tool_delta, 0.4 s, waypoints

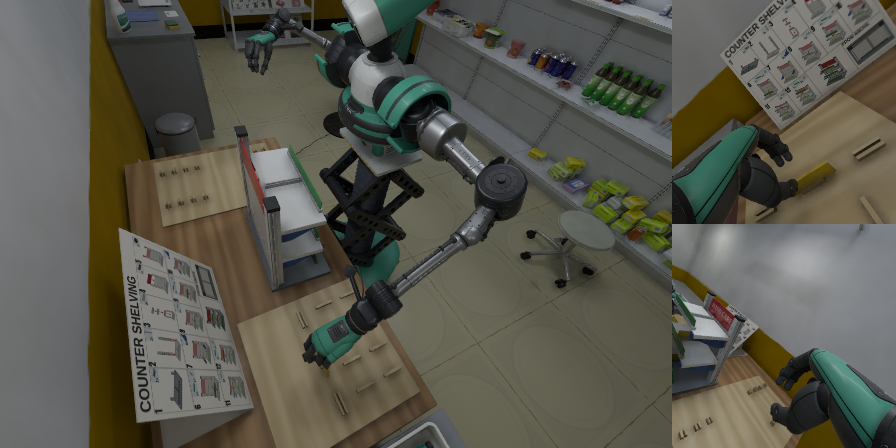R -232 491 1139, -12 85 -51, -48 -50 -72, 25, tips 15 27 124, 24 66 126, 6 67 125, -10 40 66, -22 39 60. L 32 752 258, -9 99 -4, 88 10 46, 24, tips 15 -27 125, 24 -66 126, 6 -67 126, -10 -40 66, -21 -39 60. Base. Camera 1582, 7 75 66, 100 -9 0

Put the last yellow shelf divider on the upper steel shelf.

R500500500500500500499t500500500m500500500r500500500l500500500 L505509543499499499501t500500500i500500500m500500500r500499499l500500500 B500500500
